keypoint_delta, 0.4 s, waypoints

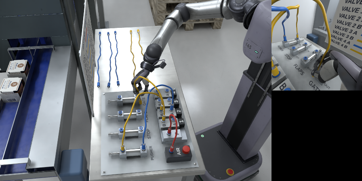R 23 817 737, 20 82 -54, -94 0 -35, 0, tips 14 35 91, 16 43 92, 5 38 52, -8 36 47. Base. Camera 893, -1 73 69, 100 1 0

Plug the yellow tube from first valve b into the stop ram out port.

R514507538473534565473534567t502510494i501491493r500499501 B500500500
